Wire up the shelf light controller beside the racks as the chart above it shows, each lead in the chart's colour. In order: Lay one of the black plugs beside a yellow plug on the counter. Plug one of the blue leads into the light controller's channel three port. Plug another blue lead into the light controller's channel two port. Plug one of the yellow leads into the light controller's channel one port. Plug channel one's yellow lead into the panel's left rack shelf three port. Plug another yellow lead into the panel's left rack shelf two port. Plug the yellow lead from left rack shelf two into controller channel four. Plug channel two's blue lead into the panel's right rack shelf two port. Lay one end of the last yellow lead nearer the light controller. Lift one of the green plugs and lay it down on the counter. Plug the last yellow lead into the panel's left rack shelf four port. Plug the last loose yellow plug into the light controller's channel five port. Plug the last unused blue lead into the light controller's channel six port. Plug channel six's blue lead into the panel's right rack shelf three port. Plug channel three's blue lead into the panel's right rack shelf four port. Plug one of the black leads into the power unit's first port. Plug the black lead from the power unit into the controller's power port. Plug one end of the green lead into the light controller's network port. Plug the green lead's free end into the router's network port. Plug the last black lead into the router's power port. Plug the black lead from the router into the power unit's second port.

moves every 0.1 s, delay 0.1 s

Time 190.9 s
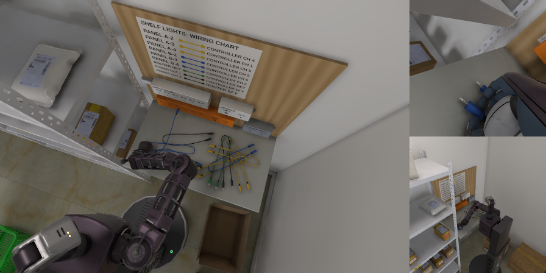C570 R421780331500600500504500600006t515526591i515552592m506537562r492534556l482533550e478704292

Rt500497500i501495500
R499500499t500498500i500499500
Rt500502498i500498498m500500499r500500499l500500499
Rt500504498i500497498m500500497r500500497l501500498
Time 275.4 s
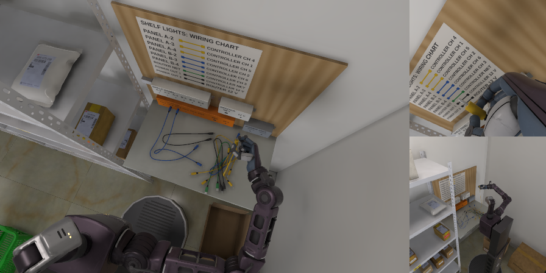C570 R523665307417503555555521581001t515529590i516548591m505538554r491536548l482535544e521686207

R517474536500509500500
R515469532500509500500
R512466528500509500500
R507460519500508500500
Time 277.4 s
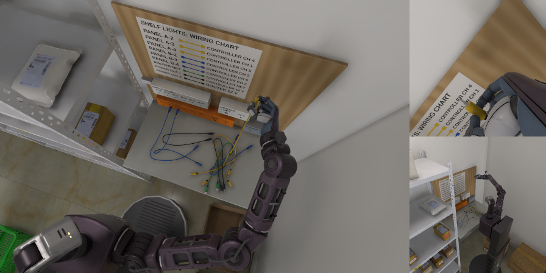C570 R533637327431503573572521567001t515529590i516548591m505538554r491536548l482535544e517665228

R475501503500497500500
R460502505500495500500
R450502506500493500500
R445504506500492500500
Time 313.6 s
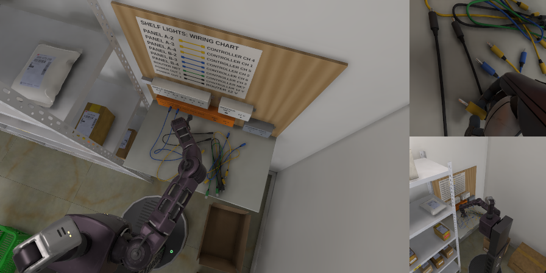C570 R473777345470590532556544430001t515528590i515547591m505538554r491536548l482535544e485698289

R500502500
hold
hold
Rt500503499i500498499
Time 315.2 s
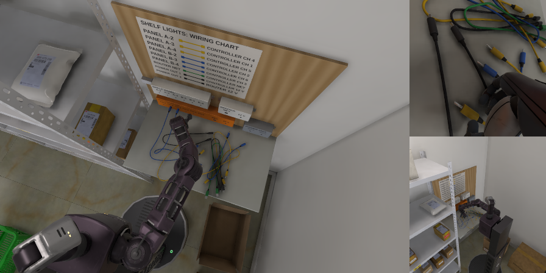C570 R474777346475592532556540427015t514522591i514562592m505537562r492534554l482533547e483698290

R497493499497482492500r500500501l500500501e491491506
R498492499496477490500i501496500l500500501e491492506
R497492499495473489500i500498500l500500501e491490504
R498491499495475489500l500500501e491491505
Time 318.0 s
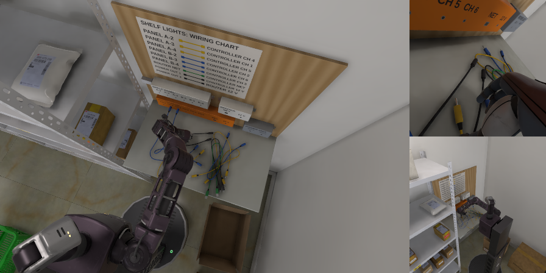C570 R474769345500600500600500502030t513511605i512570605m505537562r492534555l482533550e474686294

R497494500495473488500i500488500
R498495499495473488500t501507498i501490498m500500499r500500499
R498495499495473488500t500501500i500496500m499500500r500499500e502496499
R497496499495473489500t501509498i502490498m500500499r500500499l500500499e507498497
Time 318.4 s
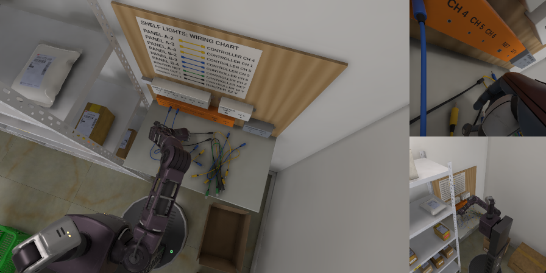C570 R474767345517598495591487540011t513523604i513556604m505537562r492534555l482533550e473682294

R498496499495473489500t502521492i503479492m500500498r500500498l500500498e509501497
R498497500495473489500t500504499i500496499m500500501r500501500l500499500e510500496
R498498499495473488500t499492503i498509503r500500501l500500501e514502494
R498498499495473489500t499488504e517505493
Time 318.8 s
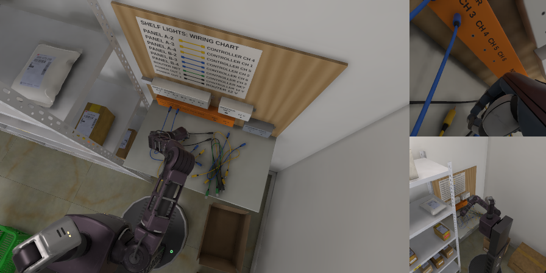C570 R474765345533594497567479571000t514532601i514546602m505536561r492534554l482533549e476681293

R498499499495473489500e519508492
R499500499495474489500e517505492
R499501499495473488500
R499501499495473489500i500501500e514500492
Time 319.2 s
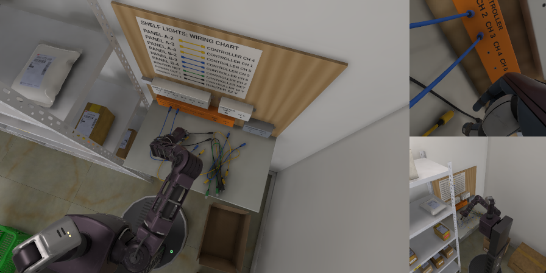C570 R474765345547588505533477592011t513522604i512556605m505537563r492534555l482533550e483683290

R498502498495472489500e518506490
R498503498495473489500e524511486
R499504498495473489500e522511486
R500505498495473489500e524511483
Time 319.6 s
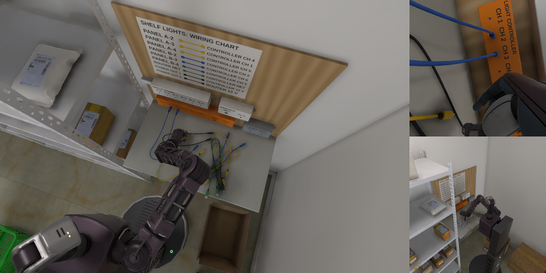C570 R474766345556581519493482598011t513522605i513556605m505537563r492534555l482533550e489685286

R499505499495472489500e521511484
R499506498495472488500e521510483
R500507498495474489500e519511484
R500506498497479491500e516510486
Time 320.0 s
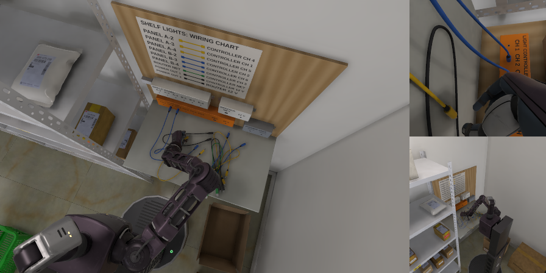C570 R474768345558574535454494589012t513522605i513556605m505537563r492534555l482533550e497689280

R500504499498486494500
R499502499499493497500
hold
hold
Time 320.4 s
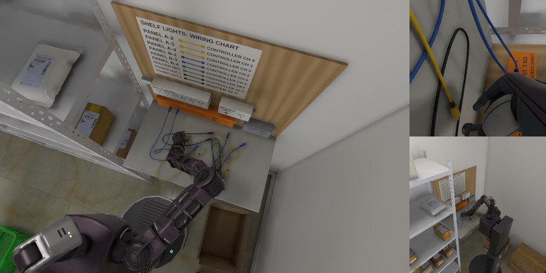C570 R474769345557571543440500580012t513522605i513556605m505537563r492534555l482533550e501691276

hold
hold
R497508500503495503500
R496516501505492505500e516537479
R498518499504494504500
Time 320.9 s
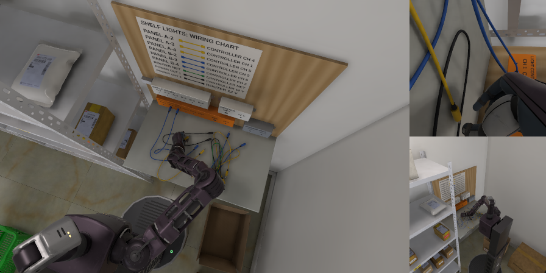C570 R473771345553571546437497577012t513522605i513556605m505537563r492534555l482533550e502693275

R501514499
R499510500e502515494
R497508500
R499505499501500500500
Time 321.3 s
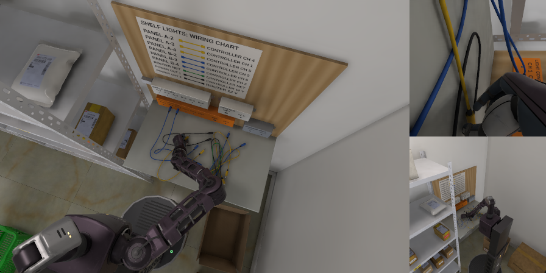C570 R473777346550571550434494575012t512522604i513556605m505537563r492534555l482533550e505704270

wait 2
Rt503499500
Rt504499501
hold
R500501500t505499501
Rt503505500i500495500
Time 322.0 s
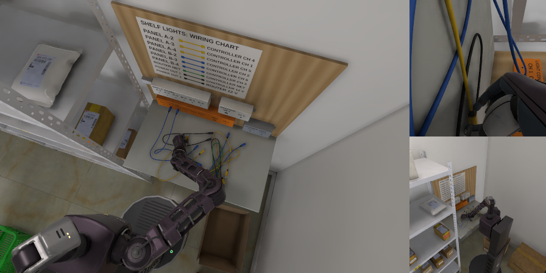C570 R473777345550570551434493575011t510523604i513556605m505537563r492534555l482533550e505706269

Rt502506500
Ri500494500
Rt503506500i501494500
Rt503506500i501494500
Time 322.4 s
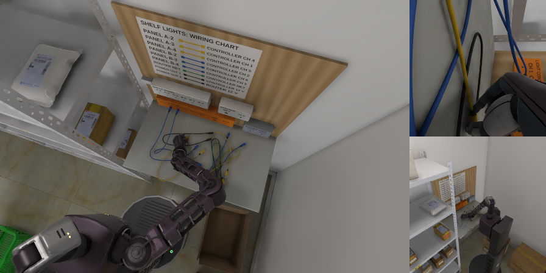C570 R473777345550570551434493575004t510527605i513551606m505536563r492534555l482533550e505706269

Ri501493500
Rt503504499i501495498
Rt503508497i502491496m500500498r500500498l500500499
Rt503511496i502489495m500500497l500500498
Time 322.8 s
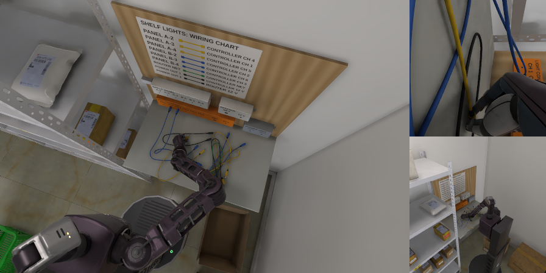C570 R473777345550570551434493575002t510528605i513549606m505536563r492534555l482533550e505706269

Rr500500497l501500498
R499500500i502488496m500500497l501500498
R500499500r500500498l501500498
R500498500
Rt502508498i501491498m500500497r500500498l500500498
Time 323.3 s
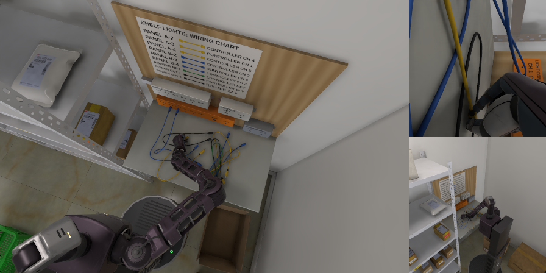C570 R473777346550571551434493575001t511529604i514549606m505537559r492534552l483533547e505705269

Rt501506499i500494499r500500498
Rr500501499l500501499
R498499499i501494498
Rm500500501
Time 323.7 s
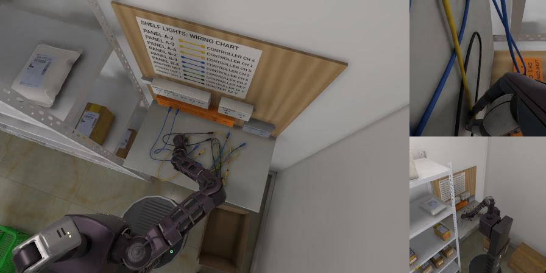C570 R474777346550571550434493575002t511529605i513549606m505537556r492534550l482533545e505705269

hold
R499497500
R497494499500499500500
R487489497498497498500
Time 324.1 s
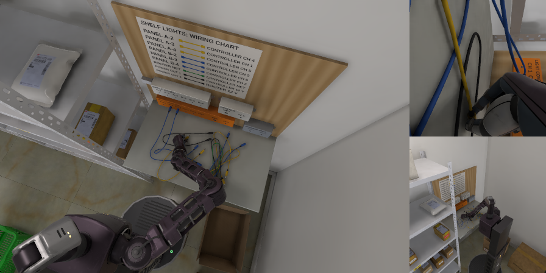C570 R473777346550571550434493575002t511528605i513549606m505537557r492534550l482534545e505705269

R475483494496494495500
R466474486496493494500
R463467477496493494500e498477506
R464463472496494495500t501507498i501493498e498478504
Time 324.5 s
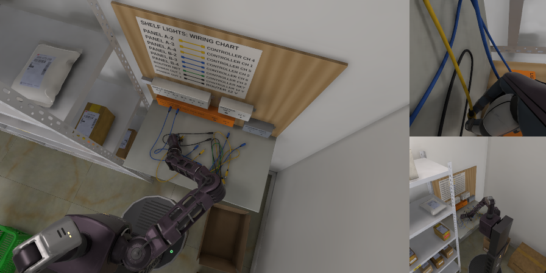C570 R465770343550570551429499571001t511529605i513549606m505537557r492534550l482534545e504699272

R464461470496494495500t501509497i501492497m500500499
R464461472496494495500i502491497r500501499
R463461476496493494500t501510497i502490497m500500498l500500499e484465514
R461461486495492493500t501511496i502489496m500500498r500501498e474459519
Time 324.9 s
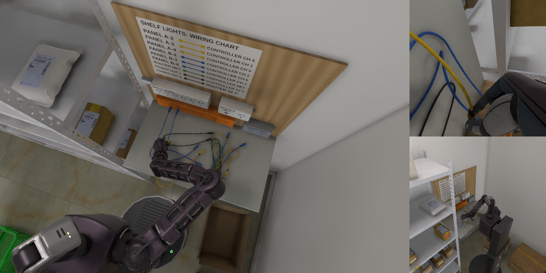C570 R451755332550570552424507564001t511529605i513549606m505537556r492535550l482534545e502689275

R462465500493491492500m500500498l500500498
R470478522493490492500m500501498r499501498
R481494542494490492500t502510497i501490496l500501499
R493507554495491493500t503509498i501491497
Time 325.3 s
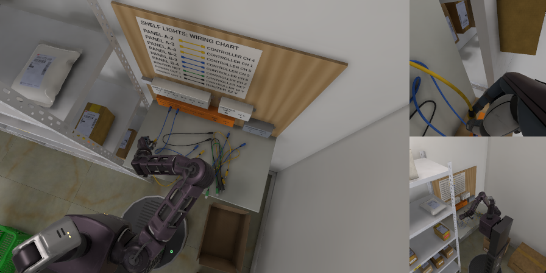C570 R438743332551569552418520553001t510529604i514548606m505537554r492536548l482534544e491674282

R500513557496493494500t503510497
R504516556497494496500t503512497i502490497
R506518555497494496500e480521515
R508519555497494495500i501489496e482535515
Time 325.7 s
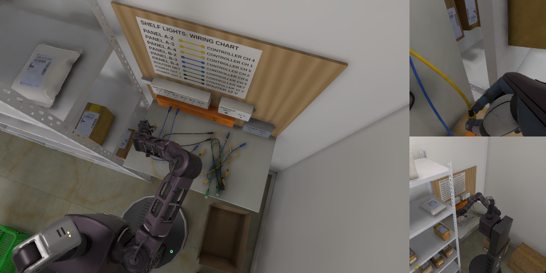C570 R437747354551568553415531543001t511529604i514548606m505538553r491536547l482535543e481674289

R510519553497494495500m500500499e481543515
R510515542497494496500e484537510
R508510530498494496500
R504505515
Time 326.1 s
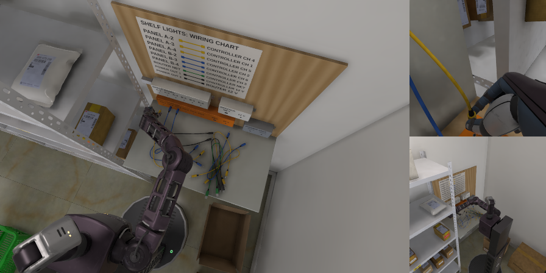C570 R441754374551568553414538534001t511529605i513548606m505538553r491536547l482535543e473688295

hold
R500500500500500500500t502510497i502490497
Rt501507498i501493498m500500501
Rt502506498i501494498m500499502r500499501l500499501
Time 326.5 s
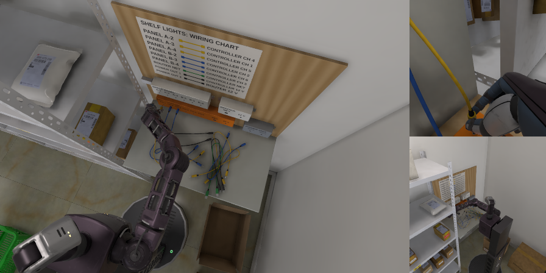C570 R442755378550567554414540531001t511529605i513548606m505538553r491536547l482535543e471691296

Rm500499503r500499502l500499502
Rm500499503
Rt501506498r500500502
R500500499
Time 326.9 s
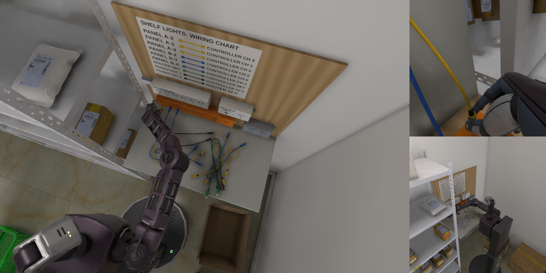C570 R442755378550567554414540531001t511529605i513549606m505537555r491535549l481534545e471691296

hold
R500500499
hold
hold
hold
